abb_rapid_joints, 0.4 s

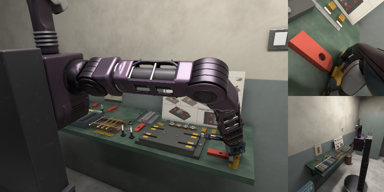R joints 37 95 -86 87 58 -6 35, 331 -563 1, -3 -11 -99, 99 -17 -1, 18, tips 13 18 90, 14 61 92, 5 36 63, -8 34 56, -18 33 50. Torso joints 710. Base. Camera -365 -511 469, 87 40 -29, 40 -91 -5
MoveAbsJ [37.0,95.4,-85.9,87.5,58.4,-6.3,34.8], vmax, fine, tool0;
g_MoveTo 18.2;
Set_thumb [12.9,17.9,90.0];
Set_index [13.7,61.1,91.6];
Set_middle [5.3,36.5,62.7];
Set_ring [-8.0,33.5,56.0];
Set_little [-18.1,32.6,50.0];
Set_torso [710.3];
Set_base [0.0,0.0,0.0];

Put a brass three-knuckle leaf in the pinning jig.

MoveAbsJ [37.6,98.5,-86.1,90.6,58.4,-6.6,34.9], vmax, fine, tool0;
g_MoveTo 18.8;
Set_thumb [14.0,17.0,90.4];
Set_index [13.7,61.6,91.6];
Set_middle [5.3,36.5,62.8];
Set_ring [-8.1,33.5,55.9];
Set_little [-17.9,32.6,50.0];
